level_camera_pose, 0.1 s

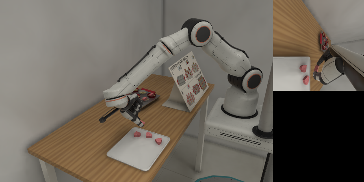R -12 610 956, 55 82 14, -26 0 97, 15, tips 21 42 176, 22 93 178, 9 62 98, -14 58 87, -31 57 78. Base. Camera 1558, -2 42 91, 100 4 0
R497652489555582514474500597015t500500500i500500500m500500500r500500500l500500500 B500500500

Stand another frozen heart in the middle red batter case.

R496650502543590506488499599001t500504499i500497500m500500501l501500500
